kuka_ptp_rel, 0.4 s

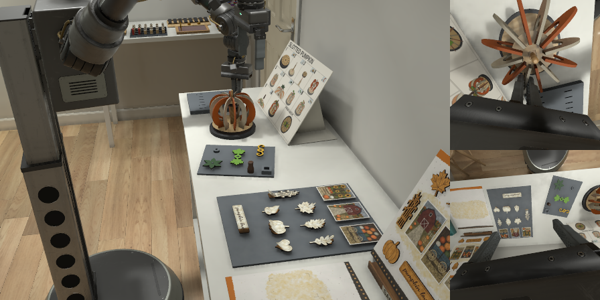R joints 150 40 -134 109 -78 40 146, 453 -358 442, 0 0 -100, 0 100 0, 110. L joints 102 12 -131 81 -53 17 -149, 591 173 125, 0 0 -100, -77 63 0, 7. Torso joints 790. Base. Camera 81 -1386 783, 25 84 -48, 96 -29 -2

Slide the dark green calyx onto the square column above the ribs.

R: PTP_REL {A1 0.03, A2 0.02, A3 0.01, A4 0.05, A5 -0.01, A6 0.00, A7 0.03}
L: PTP_REL {A1 -0.01, A2 -0.35, A3 -0.13, A4 -0.39, A5 -0.18, A6 0.37, A7 -0.28}
L: GRIP(17.5)
